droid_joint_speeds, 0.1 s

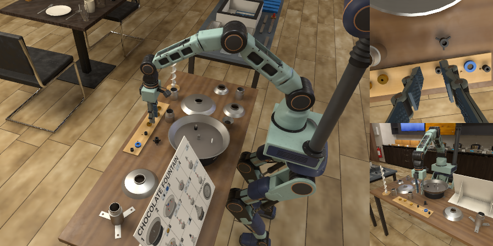R joints -11 48 0 74 -1 59 6, 620 120 846, -2 -1 -100, -11 99 0, 32. Torso joints 294. Base. Camera 166 1033 1777, 22 -69 -69, -94 -34 4

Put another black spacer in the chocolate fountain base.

[-0.02, 0.52, 0.01, -0.60, -0.02, 0.09, -0.04, 0.77, 0.000, 0.000, 0.000, 0.00]
